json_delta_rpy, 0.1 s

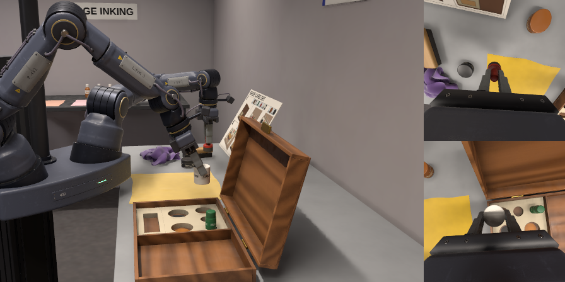R 454 189 991, 33 31 -89, 68 -73 0, 45. L 248 513 984, 0 1 -100, 78 -63 -1, 16. Base. Camera 1170 -789 1366, -55 80 -24, 82 57 1

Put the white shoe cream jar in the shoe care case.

{"right": {"position": {"x": 4.4, "y": -2.6, "z": -7.0}, "grip": 0.32}, "left": {"position": {"x": 8.5, "y": -15.8, "z": 1.7}, "rotation": {"roll": 0.1, "pitch": 0.1, "yaw": -1.3}, "grip": 0.00}}
